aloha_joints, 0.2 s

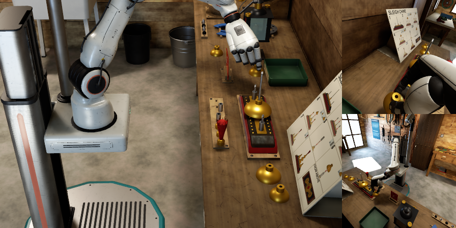R joints -32 28 86 -69 84 114, 693 199 138, 36 6 -93, 14 -99 0, 8, tips 21 45 176, 22 84 178, 9 65 89, -14 60 80, -31 59 72. Torso joints 440. Base. Camera 325 -1452 1040, 1 82 -57, 100 -2 -1
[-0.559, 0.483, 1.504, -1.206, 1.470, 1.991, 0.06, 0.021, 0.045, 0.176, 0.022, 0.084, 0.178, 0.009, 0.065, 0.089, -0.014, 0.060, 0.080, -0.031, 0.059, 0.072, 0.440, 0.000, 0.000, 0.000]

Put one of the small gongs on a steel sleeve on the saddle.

[-0.506, 0.439, 1.508, -1.220, 1.527, 1.950, 0.00, 0.023, 0.060, 0.172, 0.024, 0.070, 0.174, 0.009, 0.064, 0.089, -0.015, 0.060, 0.080, -0.030, 0.059, 0.072, 0.440, 0.000, 0.000, 0.000]
